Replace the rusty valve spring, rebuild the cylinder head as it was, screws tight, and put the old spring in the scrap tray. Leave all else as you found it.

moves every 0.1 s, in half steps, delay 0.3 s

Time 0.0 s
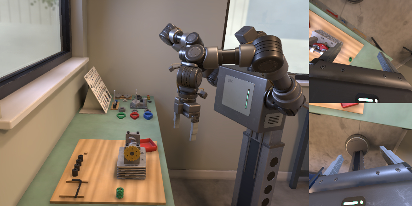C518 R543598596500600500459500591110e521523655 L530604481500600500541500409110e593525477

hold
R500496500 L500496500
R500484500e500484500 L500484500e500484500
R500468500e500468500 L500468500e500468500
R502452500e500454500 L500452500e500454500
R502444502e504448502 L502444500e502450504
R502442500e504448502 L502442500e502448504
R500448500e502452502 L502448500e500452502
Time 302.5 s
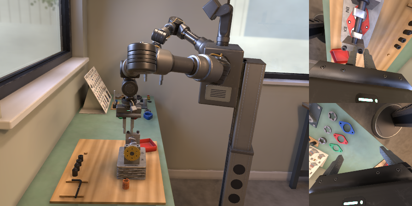C518 R501601670500600500581500441110e532512719 L473630534500600500402500480021e487536480

L500500500500558500500
L500500500500618500500e500494502
L500500500500634500500
L500500500498636500500
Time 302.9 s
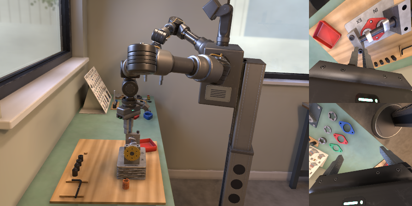C518 R501601670500600500581500441110e532512719 L474629534499600500436500423013e488536480

L500500500498636500500
L500500500500634500500e500492504
L500500500500634500500
L498500500500634500500
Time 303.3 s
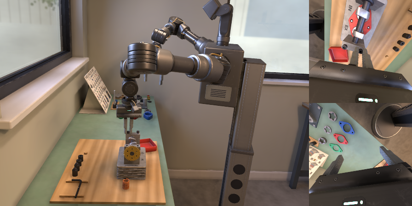C518 R501601670500600500581500441110e532512719 L474630534500600500400500495012e487536480

L498500500500634502500e500496504
L498500500500634500500
L498500500500634502500
L498500500500634500500e500494502
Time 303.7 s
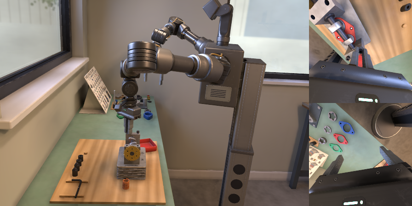C518 R501601670500600500581500441110e532512719 L474630534500600500434500575012e487535480

L498500500500636502500
L498500500500636500500
L498500500500634500500e500494502
L498500502500634500500
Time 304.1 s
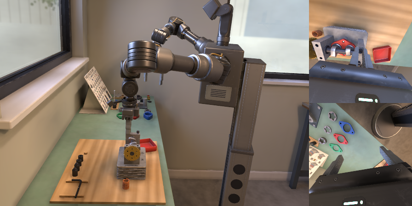C518 R501601670500600500581500441110e532512719 L474630534500600500517500599012e487534481

L498500502500636502500
L500500502500634502500e500492504
L500500502500634500500
L500500502500634500500
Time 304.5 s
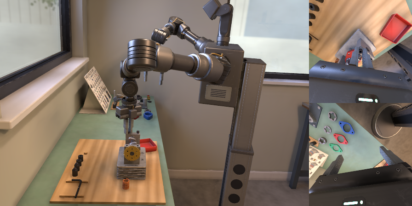C518 R501601670500600500581500441110e532512719 L474630533500600500588500548012e487533481

L500500502500634500500e500496504
L500500502500634500500
L500500502500626500500
L500500502500584500500
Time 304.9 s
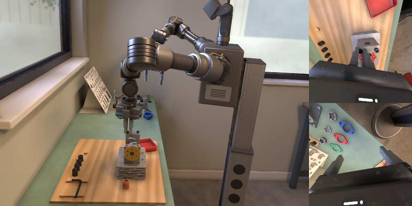C518 R501601670500600500581500441110e532512719 L474630533500600500592500461012e487532482

L500500500500538500500
hold
hold
hold
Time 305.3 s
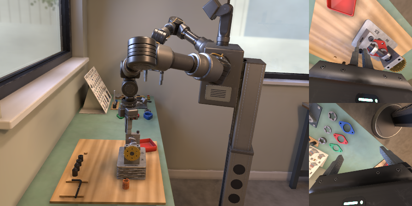C518 R501601670500600500581500441110e532512719 L474630533500600500538500407012e487531482

L500500500500450500510e500496504
L500500500500400500509
L500500502500368500500
L500500500500366500500e500502496
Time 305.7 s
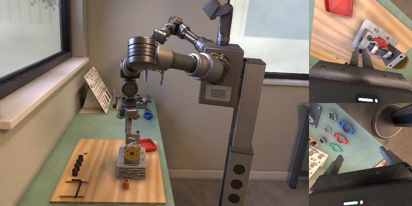C518 R501601670500600500581500441110e532512719 L474630533500600500535500406012e487531482

L500498500500366500500
L500498500500366500500
L502500500500366500500
L500500500500364500500e500504496
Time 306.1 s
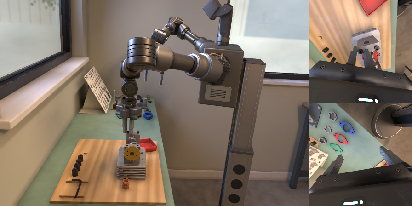C518 R501601670500600500581500441110e532512719 L473630534500600500593500464021e487532482

L500498500500364500500
L500498500500366500500
L502500500500366500500e500504500
L500500500500366500500
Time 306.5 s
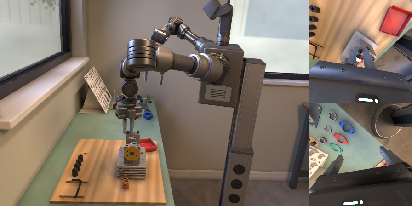C518 R501601670500600500581500441110e532512719 L473630534500600500586500551021e487533481

L500498500500366500500
L500498500500366500500e500504500
L502500500500366500500
L500500500500366500500
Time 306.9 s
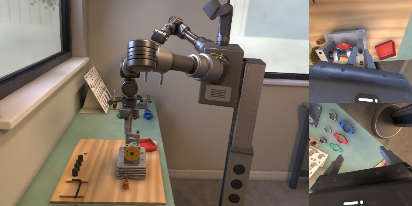C518 R501601670500600500581500441110e532512719 L473629534500600500514500599021e487533481

L500498500500366500500e500504500
L500498500500364500500
L500498500500364500500
L502500500500366500500e500502498
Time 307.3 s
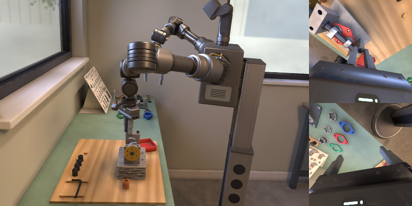C518 R501601670500600500581500441110e532512719 L474629534500600500432500573021e487535480

L500500500500366500500
L500500500500366500500
L500498500500364500500e500504500
L500498500500382500479
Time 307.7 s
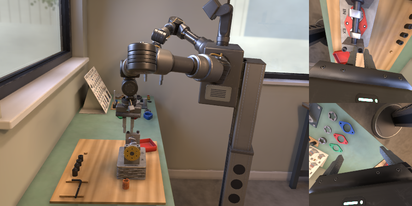C518 R501601670500600500581500441110e532512719 L474629534500600500400500492021e488535480

L500498500500464500500
L502500500500558500500e500498502
L500500500500620500500
L500500500500634500500e500492502
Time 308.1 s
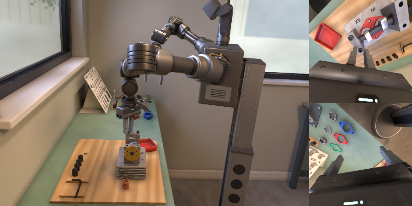C518 R501601670500600500581500441110e532512719 L473629534500600500438500422021e487536480

L500500500500634500500
L500500500500634500500
L500500500500634500500e500494504
L500500500500636500500
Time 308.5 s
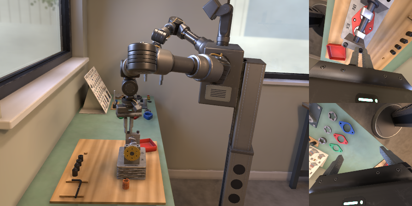C518 R501601670500600500581500441110e532512719 L474629534500600500401500484012e488536480

L500500500500636502500
L498500500500634502500e500496504
L498500500500634502500
L498500500500634500500
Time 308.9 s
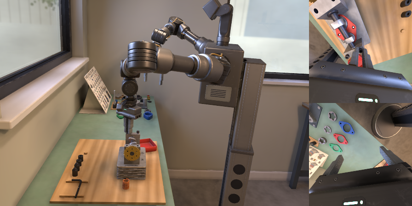C518 R501601670500600500581500441110e532512719 L474629534500600500426500567012e488534480

L498500500500634500500e500492504
L498498500500634500500
L498498500500636502500
L498498500500636502500e500494504
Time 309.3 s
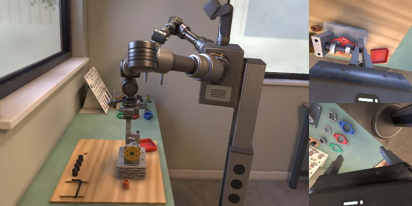C518 R501601670500600500581500441110e532512719 L474629534500600500506500600012e488534480

L498498500500634502500
L500498502500634502500
L500498502500634500500e500492504
L500498502500636500500
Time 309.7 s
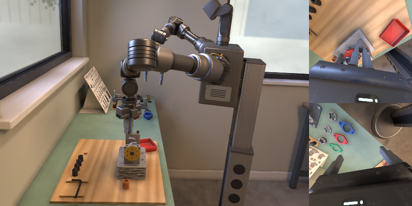C518 R501601670500600500581500441110e532512719 L474629533500600500582500558012e488533481

L500498500500634500500
L500498500500634500500e500494504
L500498500500634500500
L500498500500628502500
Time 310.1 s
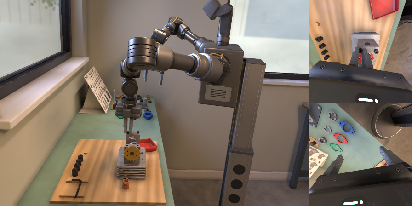C518 R501601670500600500581500441110e532512719 L474629533500600500596500472012e487531481

L500498500500584502500
L500498500500538500500
hold
hold
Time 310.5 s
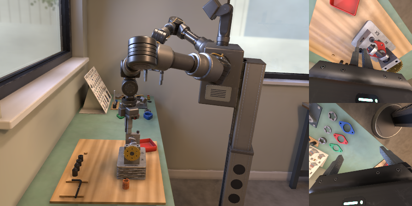C518 R501601670500600500581500441110e532512719 L474629534499600501541501409011e488531481

hold
L500500500500500500510
hold
hold
hold
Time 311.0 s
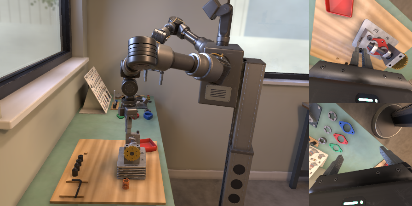C518 R501601670500600500581500441110e532512719 L474629534500600501534500406011e488531481

L500500500500474500500e500494504
L500500500500426500500
L500498500500386500500
L502498500500370500500
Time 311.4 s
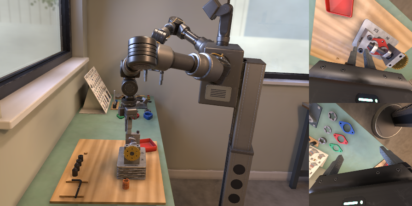C518 R501601670500600500581500441110e532512719 L473629534500600501534501406021e488531481

L500500500500368500500e500502498
L500500500500366500500
L500500502500366500500
L502500502500366500500e498504502
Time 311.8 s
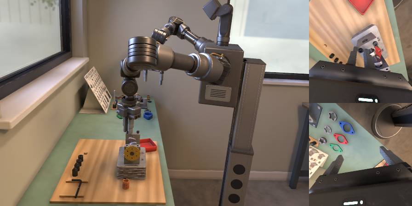C518 R501601670500600500581500441110e532512719 L473629533500600500583500444021e488531481

L502500500500418500479
L500500498500514500500
L500500500500594500500
L500500500500630500500e500494502
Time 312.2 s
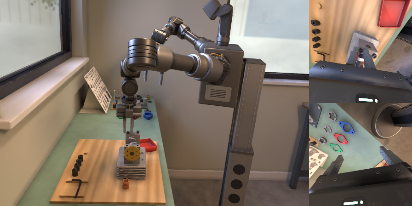C518 R501601670500600500581500441110e532512719 L474629534500600500596500529021e487532481

L500500500500634500500
L500500500500634500500
L500500500500634500500e500496504
L500500500500634500500
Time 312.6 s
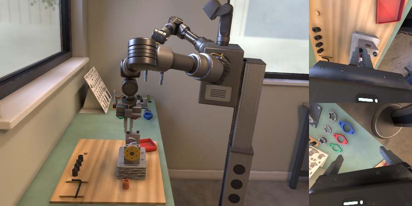C518 R501601670500600500581500441110e532512719 L474629534500600500600500493012e487532481

L500500500500608502500
L498500500500560502500
L498500500500520500500
hold
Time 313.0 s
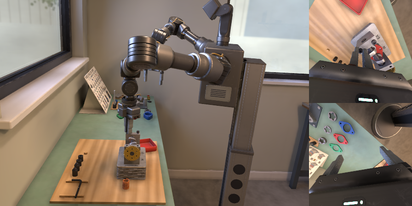C518 R501601670500600500581500441110e532512719 L474629534500600500558500418013e487531482

hold
L500500500500498500510
hold
hold
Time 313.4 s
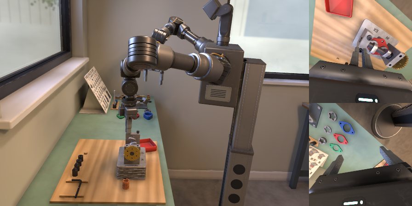C518 R501601670500600500581500441110e532512719 L474629534500600500534500406011e488531482

hold
L500498500
L500490500
L500482500500494500500
L502480500500464500500e504484502
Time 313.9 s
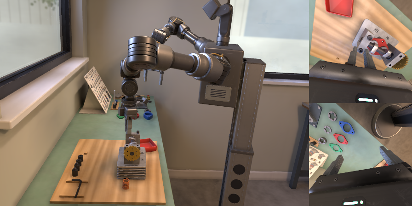C518 R501601670500600500581500441110e532512719 L473629534500600500534500406021e488531482

L502484500500430500500e504486500
L502488500500404500500e502494502
L504490500500392500500e502498498
L506490500500386500500e502498498
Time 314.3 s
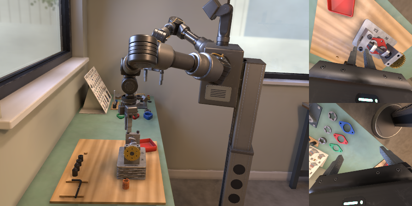C518 R501601670500600500581500441110e532512719 L473626533500600500542500409021e488529481

L506490500500384500500e502498498
L506492500500384500500e502498498
L508492501500386500500e502498498
L510494501500386500500e502498496
